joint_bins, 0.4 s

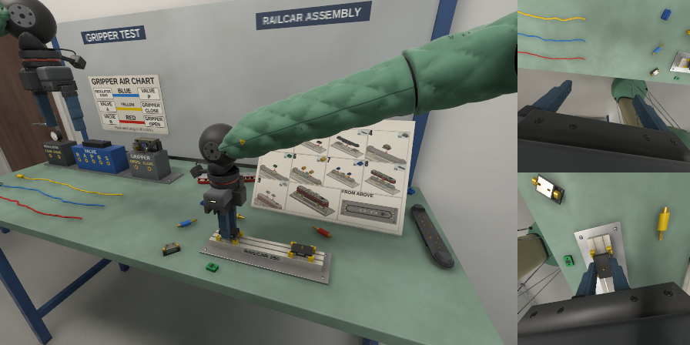R joints 105 15 -108 119 -84 70 4, 543 127 54, 0 0 -100, 99 12 0, 25. L joints 28 112 -12 131 116 -90 33, 453 506 298, 0 0 -100, 0 -100 0, 110. Torso joints 631. Base. Camera 156 -158 405, 81 42 -40, 45 -89 -3

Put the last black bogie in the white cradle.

126 127 126 128 125 127 129 37 128 128 128 128 128 128 128 255 128 128 128 128
